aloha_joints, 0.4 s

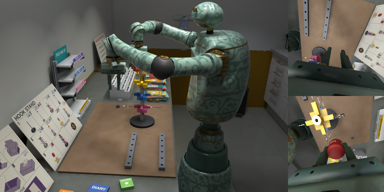R joints 113 19 -93 95 -111 112 -52, 451 -49 1131, 1 -2 -100, 100 0 1, 46. L joints 102 41 -83 84 137 -126 -3, 538 252 1112, 0 1 -100, 100 -1 0, 30. Torso joints 356. Base. Camera 327 1412 1549, 5 -92 -38, -100 -6 0
[1.774, 0.711, -1.450, 1.459, 2.396, -2.206, -0.045, 0.27, 1.979, 0.333, -1.628, 1.652, -1.938, 1.963, -0.901, 0.42, 0.356, 0.000, 0.000, 0.000]

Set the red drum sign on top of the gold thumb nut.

[1.777, 0.710, -1.451, 1.461, 2.394, -2.207, -0.041, 0.27, 2.012, 0.266, -1.570, 1.691, -1.893, 1.985, -0.793, 0.33, 0.355, 0.000, 0.000, -0.001]
